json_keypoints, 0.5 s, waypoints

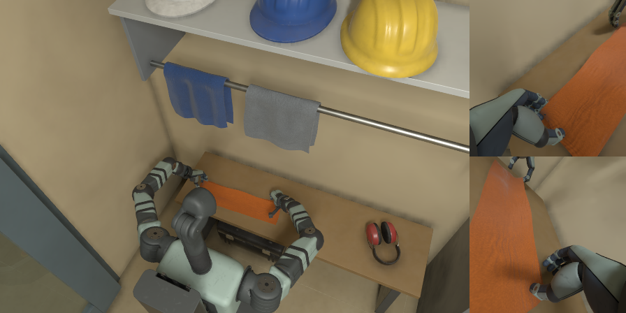R 614 -31 468, 10 10 -99, 69 71 14, 36, tips 14 16 105, 18 65 105, 3 65 105, -11 65 102. L 561 348 477, -23 -31 -92, -97 17 18, 36, tips 12 -15 104, 18 -64 105, 4 -64 106, -10 -63 102. Camera -287 -379 2149, 51 31 -80, 43 -90 -8
{"right": {"points": [602.7, -43.1, 586.4, 594.7, -50.5, 463.7, 633.5, -11.0, 471.5], "thumb": [14.5, 16.5, 104.6], "index": [17.8, 64.9, 105.1], "middle": [3.1, 65.0, 105.3], "ring": [-10.6, 65.3, 102.5]}, "left": {"points": [588.5, 385.3, 587.7, 534.1, 352.4, 482.1, 588.5, 343.0, 472.0], "thumb": [12.3, -15.4, 104.4], "index": [17.5, -64.2, 105.1], "middle": [3.6, -64.1, 105.6], "ring": [-10.4, -62.6, 102.0]}}

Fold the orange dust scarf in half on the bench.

{"right": {"points": [602.1, -44.7, 583.7, 591.5, -54.7, 460.5, 635.1, -10.3, 469.2], "thumb": [10.0, 9.3, 104.3], "index": [17.7, 64.9, 105.1], "middle": [3.2, 64.2, 105.2], "ring": [-10.5, 64.6, 102.5]}, "left": {"points": [598.9, 390.4, 587.3, 545.4, 357.4, 481.5, 598.0, 348.4, 471.7], "thumb": [12.1, -15.2, 104.4], "index": [17.5, -62.2, 105.1], "middle": [3.1, -62.8, 105.3], "ring": [-10.4, -65.0, 102.7]}}
